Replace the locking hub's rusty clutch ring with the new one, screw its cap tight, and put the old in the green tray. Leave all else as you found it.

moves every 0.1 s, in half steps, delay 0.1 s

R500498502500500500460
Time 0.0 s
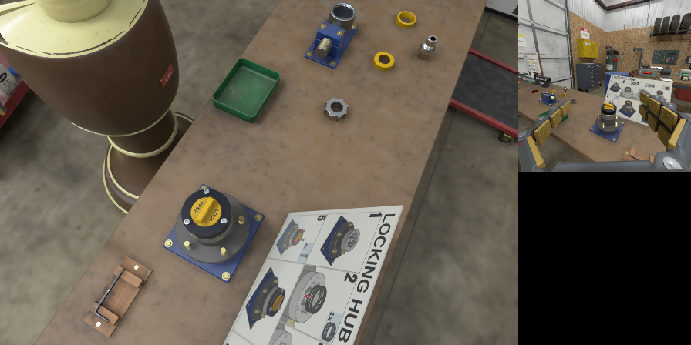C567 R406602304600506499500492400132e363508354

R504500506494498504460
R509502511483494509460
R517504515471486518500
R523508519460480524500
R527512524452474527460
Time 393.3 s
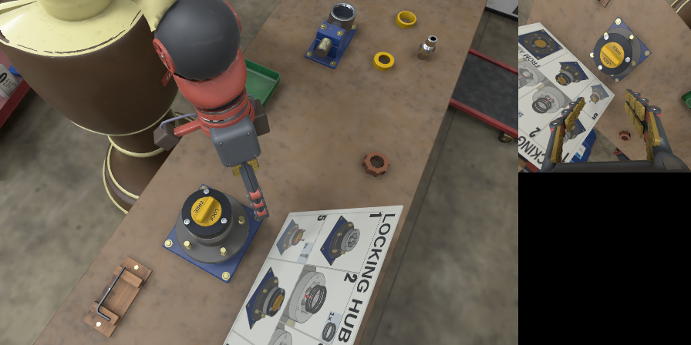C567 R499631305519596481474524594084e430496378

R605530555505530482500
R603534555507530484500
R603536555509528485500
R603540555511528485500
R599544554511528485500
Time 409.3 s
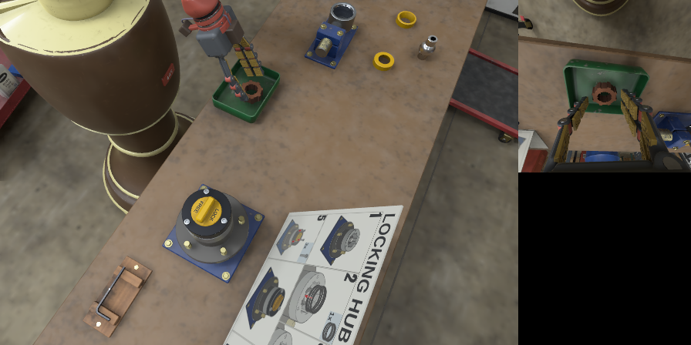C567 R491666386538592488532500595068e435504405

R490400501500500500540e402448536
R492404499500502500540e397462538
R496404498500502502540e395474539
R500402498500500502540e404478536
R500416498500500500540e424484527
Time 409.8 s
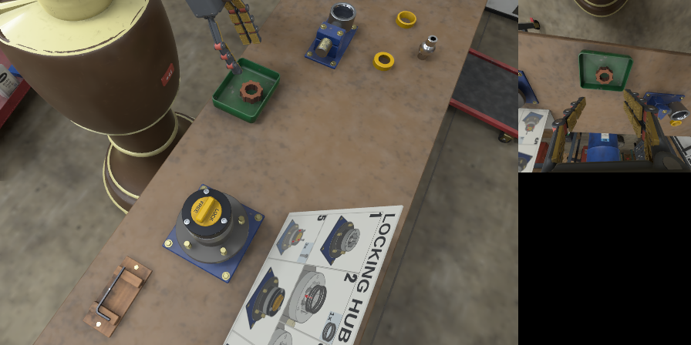C567 R489641387538592487532500595083e408492414

R498438498500500500540
R498464498502500502536
hold
R500494498500500500500
hold
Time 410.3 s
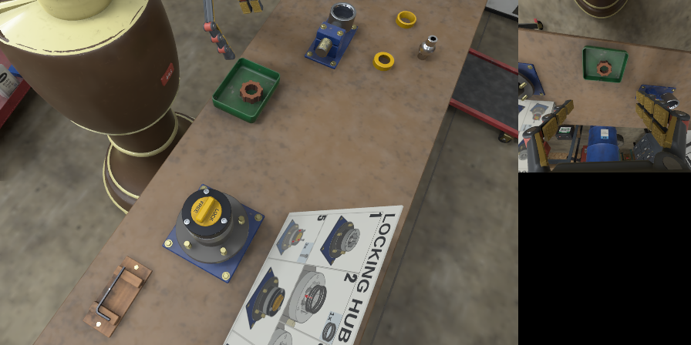C567 R490630387537592488532500595126e396489418

hold
hold
hold
hold
hold
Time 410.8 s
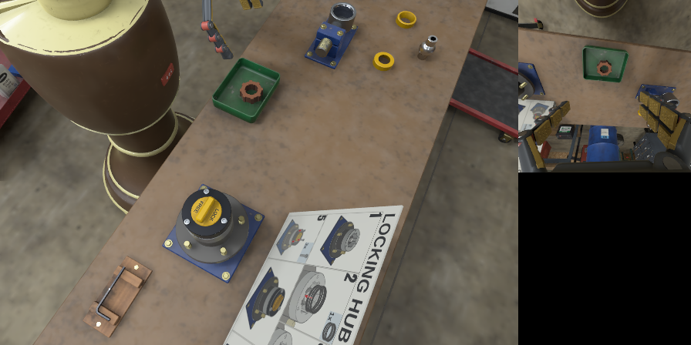C567 R490630387538592487532500595132e395489418

hold
hold
hold
hold
hold
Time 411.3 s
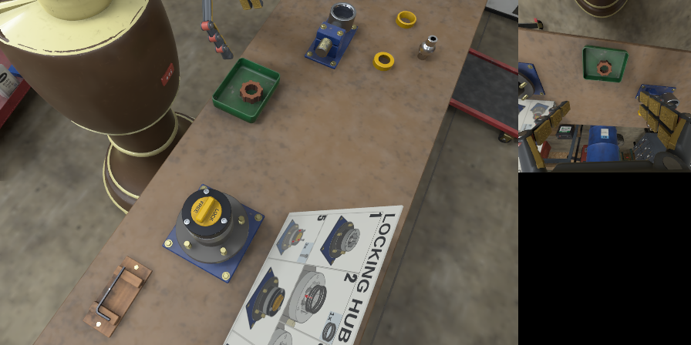C567 R490630387538592487532500595132e395489418

done
